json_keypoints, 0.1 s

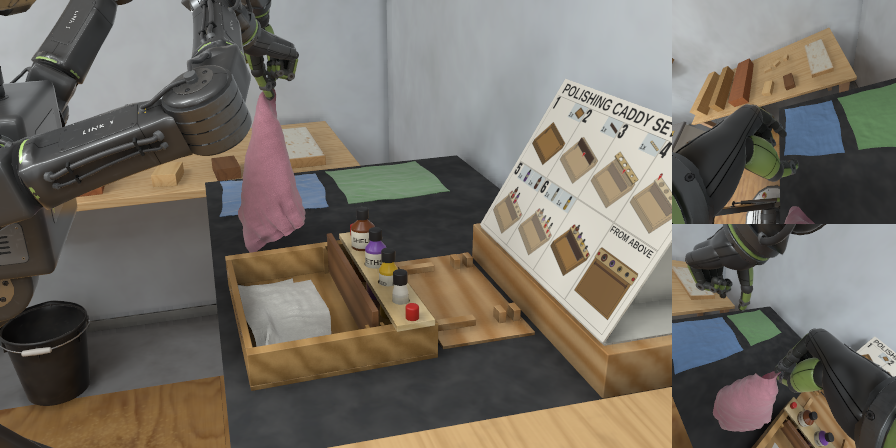R 469 132 333, 3 28 -96, 86 49 17, 0, tips 11 41 124, 20 47 124, 6 45 63, -10 43 56, -22 42 51. L 487 326 333, 20 0 -98, 30 -95 6, 25, tips 15 -19 125, 15 -74 125, 6 -44 74, -10 -40 66, -21 -39 60. Base. Camera 332 -1124 591, 18 91 -39, 98 -21 -5
{"right": {"points": [465.4, 98.6, 447.8, 460.8, 127.3, 330.9, 477.9, 137.0, 334.3], "thumb": [10.9, 40.7, 124.3], "index": [19.9, 47.1, 124.4], "middle": [6.4, 45.0, 62.7], "ring": [-10.0, 43.3, 55.8], "little": [-22.0, 42.1, 51.0]}, "left": {"points": [462.2, 325.3, 450.4, 493.5, 304.3, 334.3, 480.0, 347.0, 331.6], "thumb": [15.0, -19.1, 124.8], "index": [15.3, -74.3, 125.3], "middle": [6.2, -43.6, 74.3], "ring": [-9.8, -40.4, 66.1], "little": [-21.1, -38.8, 60.0]}, "base": [0.0, 0.0, 0.000]}

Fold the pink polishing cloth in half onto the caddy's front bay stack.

{"right": {"points": [465.5, 98.5, 447.8, 460.6, 127.0, 330.9, 478.2, 137.1, 334.4], "thumb": [16.5, 52.6, 119.8], "index": [19.7, 36.8, 119.7], "middle": [6.4, 45.0, 62.6], "ring": [-9.8, 43.6, 55.4], "little": [-21.6, 42.1, 50.9]}, "left": {"points": [462.3, 325.3, 450.4, 493.6, 304.1, 334.3, 480.1, 347.0, 331.6], "thumb": [15.2, -18.8, 124.6], "index": [15.0, -74.6, 125.5], "middle": [6.1, -43.6, 73.8], "ring": [-9.9, -40.6, 65.9], "little": [-20.9, -38.8, 60.0]}, "base": [0.0, 0.1, 0.000]}
